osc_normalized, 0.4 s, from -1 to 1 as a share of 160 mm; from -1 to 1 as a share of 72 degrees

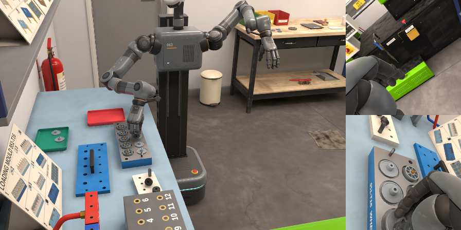R 603 -321 69, -2 1 -100, 86 -51 -3, 6, tips 16 36 123, 24 56 124, 6 61 124, -14 43 57. L 424 405 331, -1 0 -100, -100 -7 1, 96, tips 17 13 122, 29 -106 123, 6 -107 125, -18 -107 121. Base. Camera 2062 -456 928, -87 18 -46, 20 98 1

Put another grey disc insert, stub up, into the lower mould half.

[0.002, 0.000, -0.052, 0.000, 0.000, 0.000, 1.00, 0.000, 0.000, 0.000, 0.000, 0.000, 0.000, 0.000, 0.000, 0.000, 0.000, 0.000, 0.000, 0.000, 0.000, 0.000, 0.000, 0.000, 0.000, -1.00, 0.000, 0.000, 0.000, 0.000, 0.000, 0.000, 0.000, 0.000, 0.000, 0.000, 0.000, 0.000, 0.000, 0.000, 0.000]
